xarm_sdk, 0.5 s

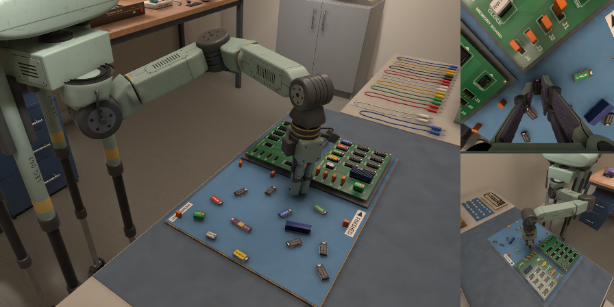R 738 103 30, 0 0 -100, 66 -75 0, 15. Base. Camera 877 -584 585, -35 75 -56, 90 43 1
arm.set_servo_cartesian([738.0, 103.3, 30.2, -179.8, 0.0, 41.5])
arm.set_gripper_position(105)
base.move(0.0, 0.0, 0.0)

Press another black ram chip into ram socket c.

arm.set_servo_cartesian([734.8, 124.1, 63.9, -179.8, 0.0, 36.1])
arm.set_gripper_position(0)
